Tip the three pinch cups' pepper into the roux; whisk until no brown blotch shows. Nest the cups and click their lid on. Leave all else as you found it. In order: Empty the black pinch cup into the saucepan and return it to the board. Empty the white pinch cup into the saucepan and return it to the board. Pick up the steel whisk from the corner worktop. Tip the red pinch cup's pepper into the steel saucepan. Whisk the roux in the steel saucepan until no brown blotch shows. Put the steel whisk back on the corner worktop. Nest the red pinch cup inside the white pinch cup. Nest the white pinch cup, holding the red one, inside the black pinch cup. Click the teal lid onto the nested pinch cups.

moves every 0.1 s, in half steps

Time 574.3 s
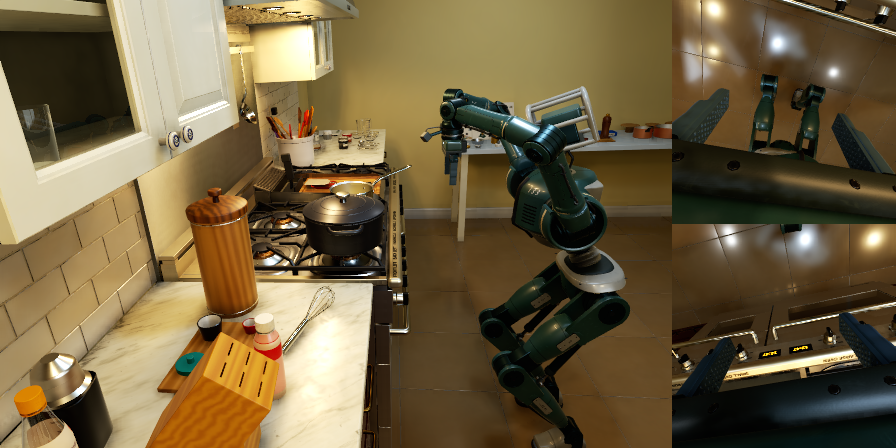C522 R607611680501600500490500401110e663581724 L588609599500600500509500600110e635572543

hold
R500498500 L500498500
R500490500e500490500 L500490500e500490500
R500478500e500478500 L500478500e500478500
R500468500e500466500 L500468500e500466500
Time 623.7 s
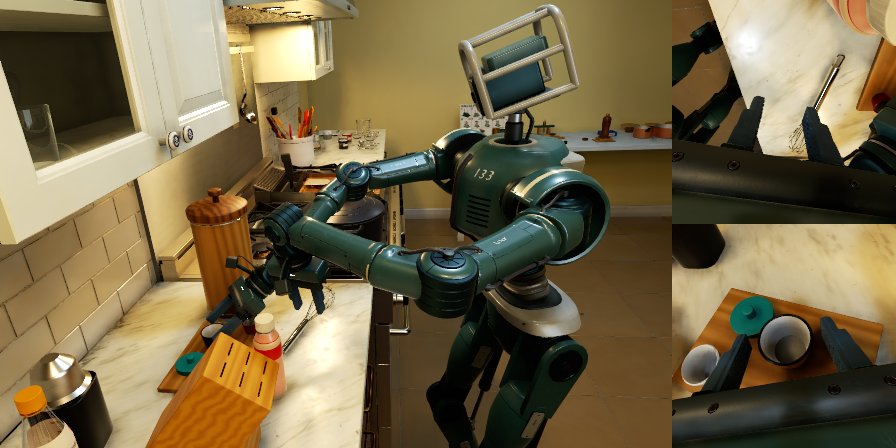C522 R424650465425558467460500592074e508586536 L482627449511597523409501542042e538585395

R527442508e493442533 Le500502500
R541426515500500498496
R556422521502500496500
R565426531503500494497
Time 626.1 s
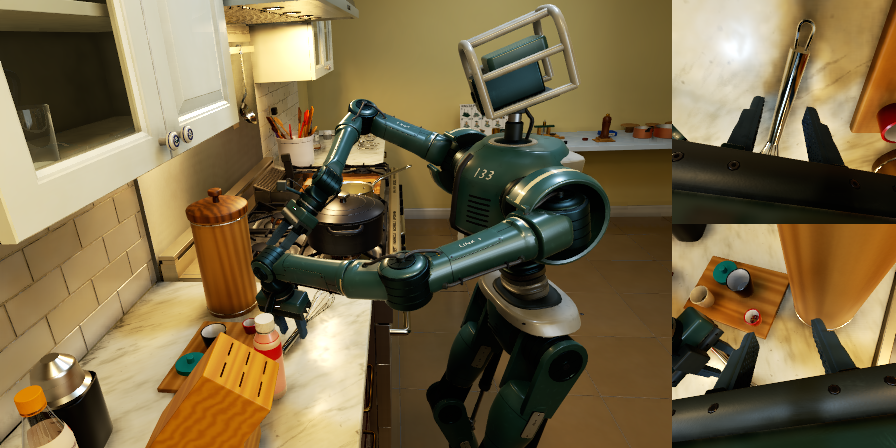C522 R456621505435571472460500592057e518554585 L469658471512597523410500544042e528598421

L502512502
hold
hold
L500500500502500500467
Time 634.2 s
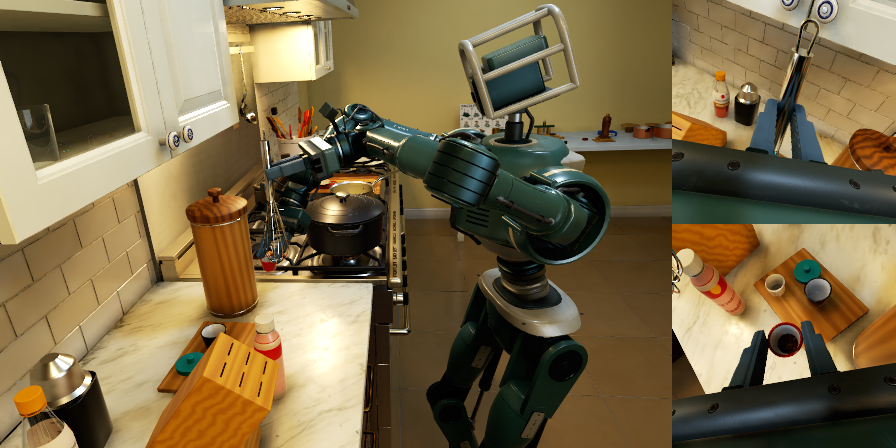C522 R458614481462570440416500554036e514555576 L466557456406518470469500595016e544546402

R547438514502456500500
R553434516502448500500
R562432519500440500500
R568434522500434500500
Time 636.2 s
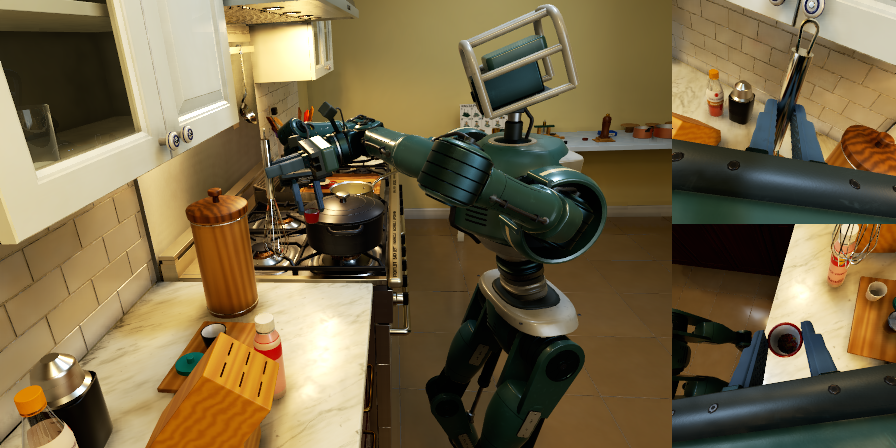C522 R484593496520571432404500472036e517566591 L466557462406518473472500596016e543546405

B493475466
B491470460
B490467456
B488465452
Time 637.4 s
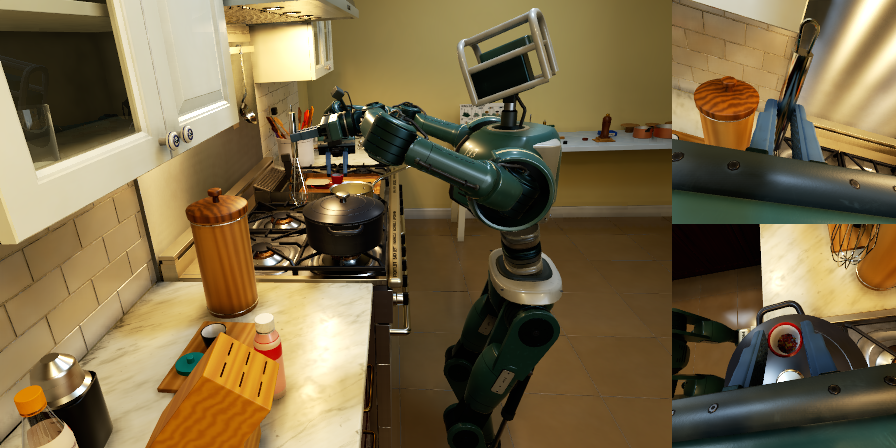C522 R498592567498570429400500503036e560567648 L471557541402518503503500600016e526546464

B500495493
B501490486
B501482476
B501475467
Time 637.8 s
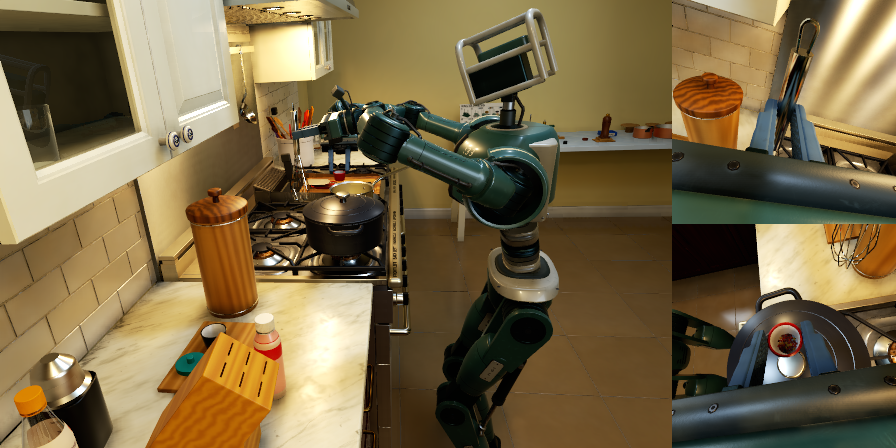C522 R500592577495571430400500508036e565566653 L471557552402518508508500600016e524546471

B501470460
B501467456
B500464453
B500464453
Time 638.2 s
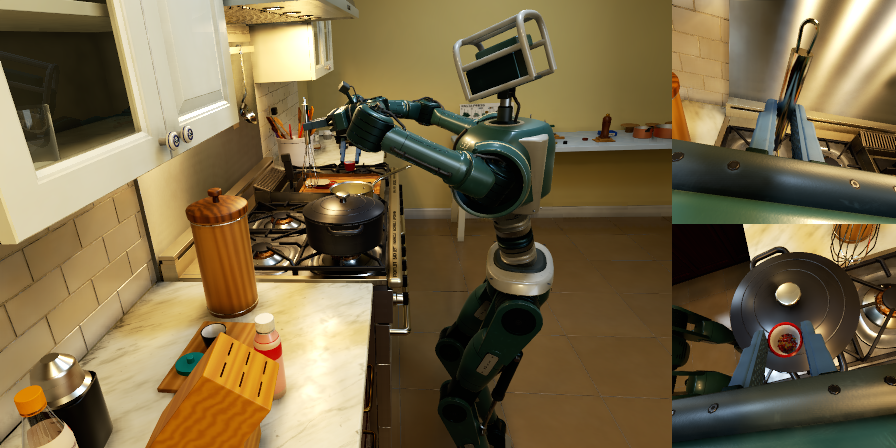C522 R509593606485571431402500521036e582566672 L478557584404518520521500598016e519546496

B501464453
B501467456
B501471461
B500476468
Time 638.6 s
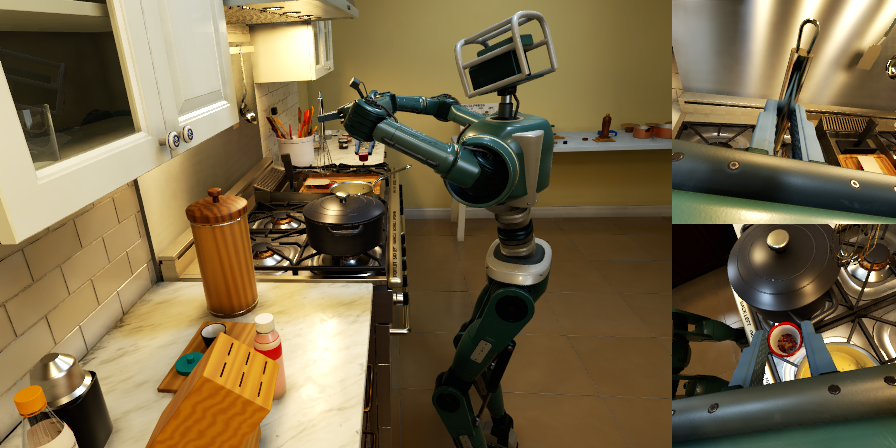C522 R521593632477570433405500532036e603567689 L487557614407518532532500595016e517546522

B500482475
B500489485
B501495493
hold
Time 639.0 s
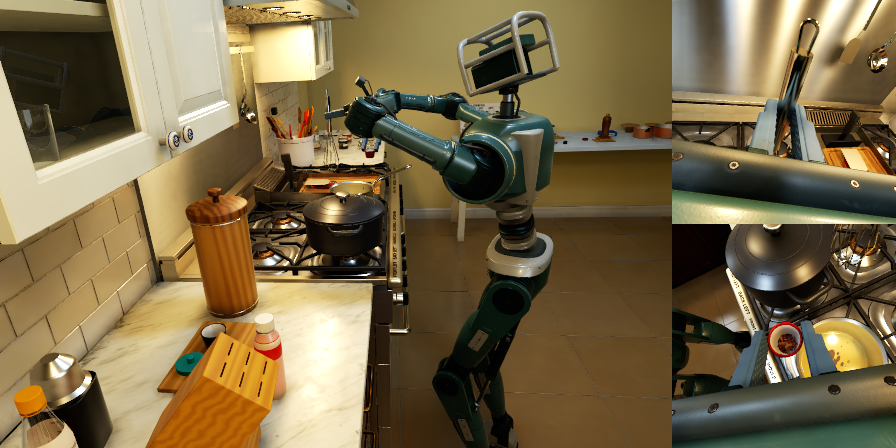C522 R526592639474570434407500536036e612567695 L491557623408518535536500593016e518546533

hold
hold
hold
hold
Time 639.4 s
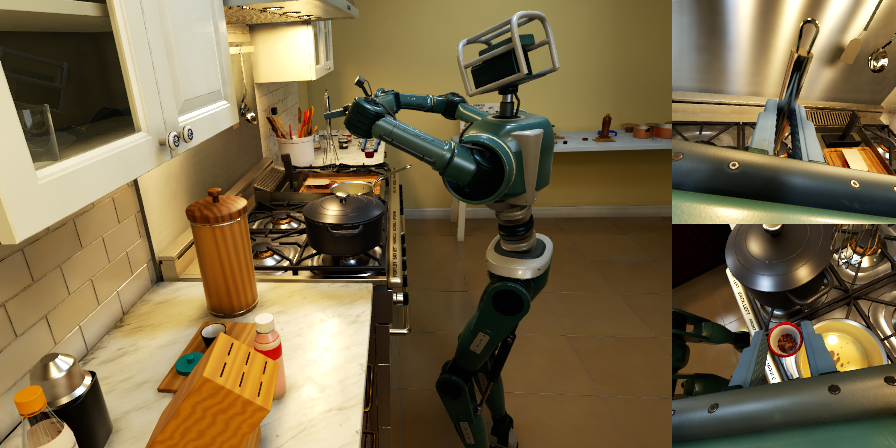C522 R526592639474571434407500536036e611566694 L491557623408518535536500593016e518546532

hold
hold
R498500502491512489500
R494500504482526475500
R485500509471542460500
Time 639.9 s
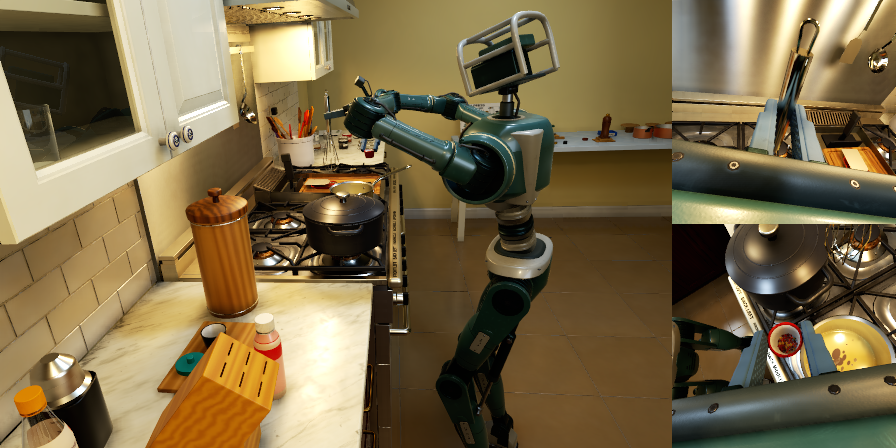C522 R525592639474569432411510544036e611567695 L491557623408518535536500593016e518546532

R475502514462554449500
R465510519457556443500
R460516523457556439500
R458526526457552437500
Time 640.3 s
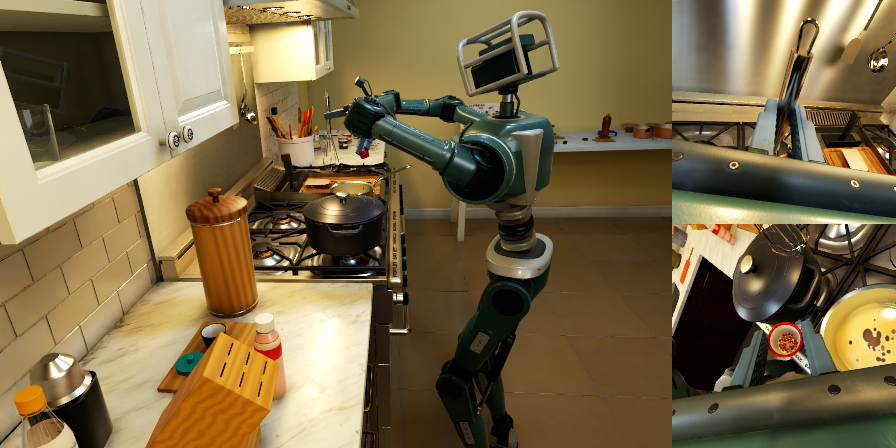C522 R519594643472559424446555563036e609569694 L491557623408518535536500593016e518546532

R458536526455550438500e477518490
R460544525455548436500
R466548523454546434500
R475550516454542432500
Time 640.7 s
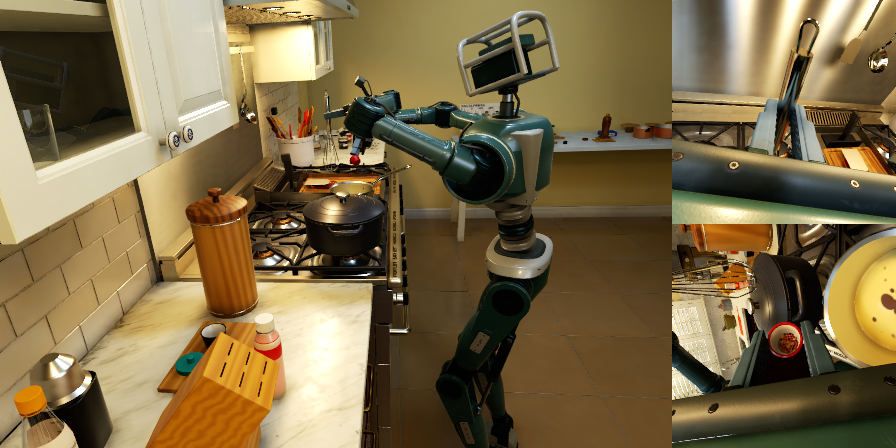C522 R511603648469547417501587549036e603574691 L491557623408518535536500593016e518546532

R485550509454540432500
R492546505452536430500
R498542502452534428500
R500532500452530426500
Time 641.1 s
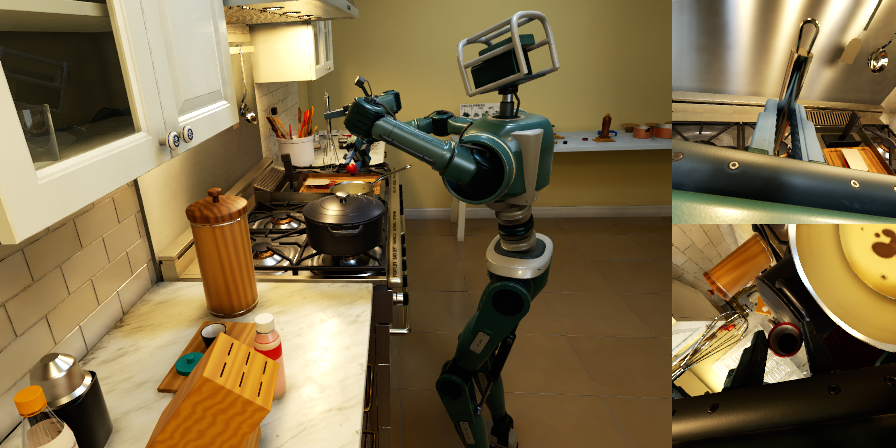C522 R509612649466534412555583511036e601582691 L491557623408518535536500593016e518546532

R502522500452528426500
R502512498452524424500e494510497
R502504500452520426500
R502500498459514441500
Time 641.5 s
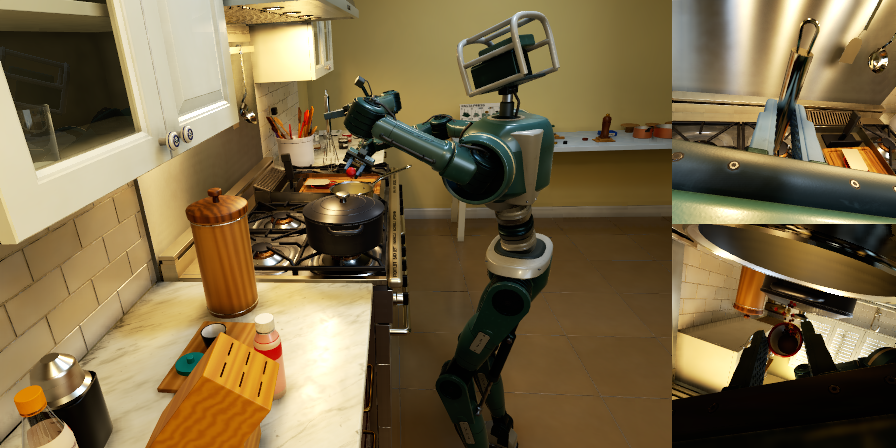C522 R509615649465521409588541476036e600585690 L491557623408518535536500593016e518546532

R502500500470510456500
R502500500484506475500
hold
hold
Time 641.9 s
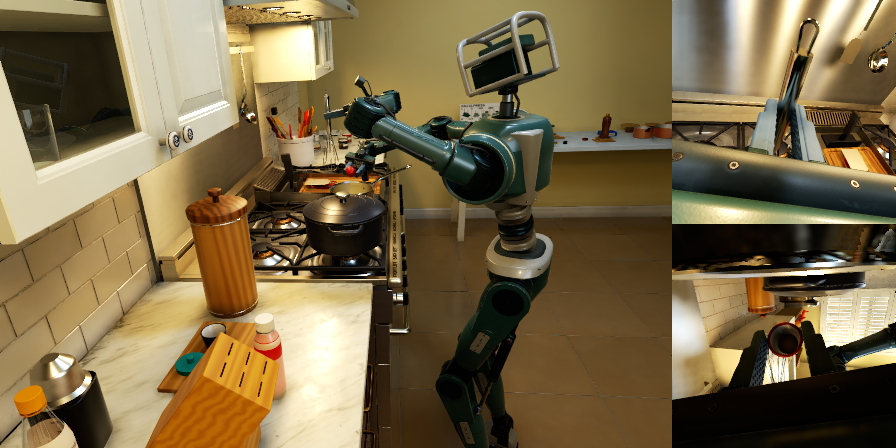C522 R509615649464515408593517467036e600586690 L491557623408518535536500593016e518546532

hold
hold
R500500500511496517500
R500498500525492538500
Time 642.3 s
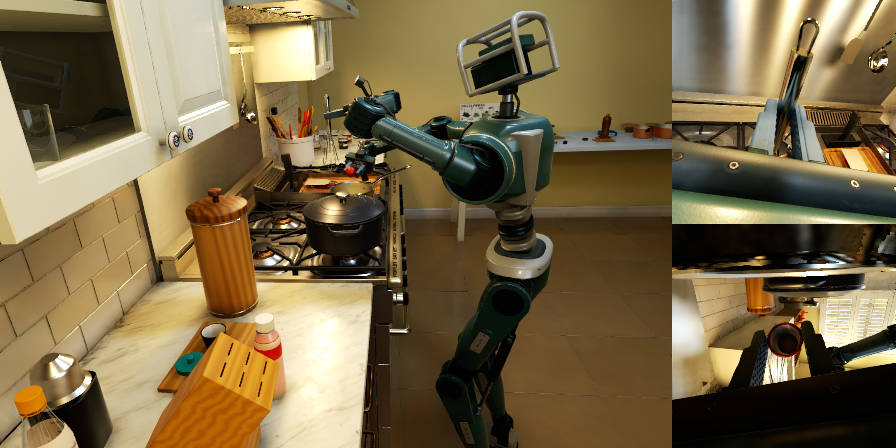C522 R509616649465517408592522468036e600586690 L491557623408518535536500593016e518546532

R498496500539486559500
R498494502550480576500
R498488500555474582500e500476502
R498478502555470584500 L502500504
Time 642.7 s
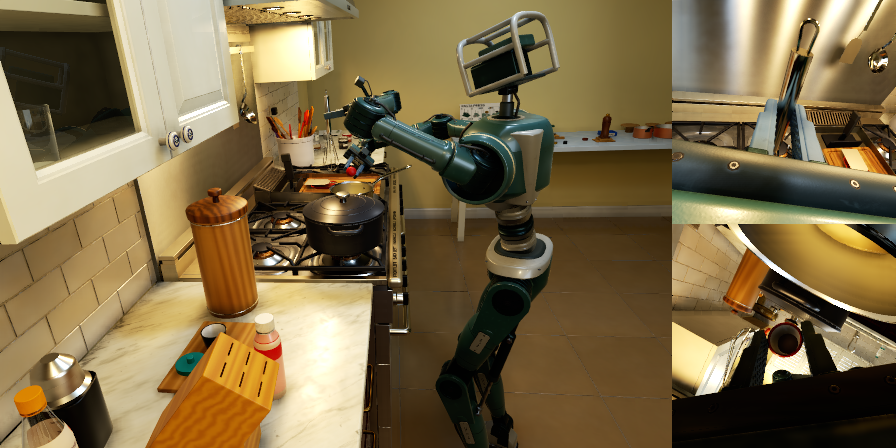C522 R509614649466529411571570496036e601583691 L491557623408518535536500593016e518546532

R498468504555466582500 L512502519500502500500
R501462514557466582500 L526508542500506500500
R505454538559468581500 L542524567500508500500
R510450567561474577500 L551538584500510500500
